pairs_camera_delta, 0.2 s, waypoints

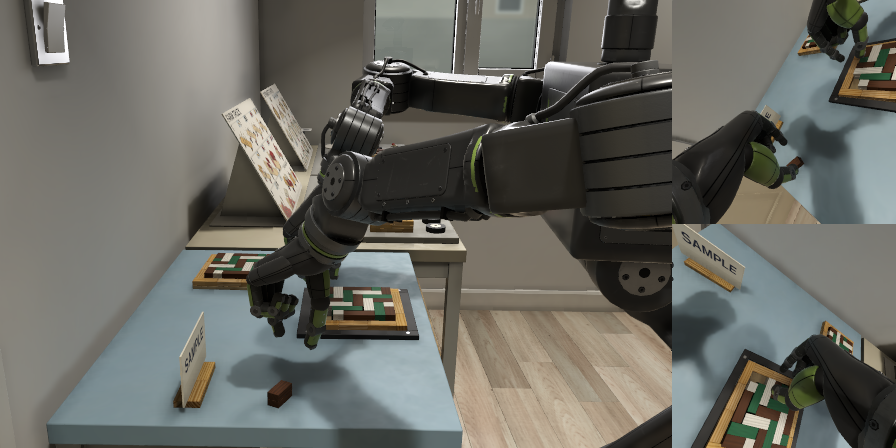R -24 77 957, 24 94 24, -96 20 20, 12, tips 15 28 124, 15 65 126, 7 44 74, -10 41 66, -21 40 59. L -50 130 748, -1 96 29, 81 17 -56, 20, tips 15 -23 125, 15 -71 126, 7 -44 74, -10 -40 66, -22 -39 59. Base. Camera 419, 1 -96 -28

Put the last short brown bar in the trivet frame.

R: position x=-32 y=-37 z=+23 rotation rx=+0.9 ry=+10.5 rz=+8.7 grip=+1 thumb thumb_x=+0 thumb_y=+0 thumb_z=+0 index index_x=+0 index_y=-1 index_z=+0 middle middle_x=-1 middle_y=+0 middle_z=+0 ring ring_x=+0 ring_y=+0 ring_z=+0 little little_x=+0 little_y=+0 little_z=+0 | L: position x=-11 y=+27 z=-2 rotation rx=-0.4 ry=-6.7 rz=-1.9 grip=-1 thumb thumb_x=+0 thumb_y=+0 thumb_z=+0 index index_x=+0 index_y=+0 index_z=+0 middle middle_x=+0 middle_y=+0 middle_z=+0 ring ring_x=+0 ring_y=+0 ring_z=+0 little little_x=+0 little_y=+0 little_z=+0 | base forward=+0 left=+0 turn_left=+0.0
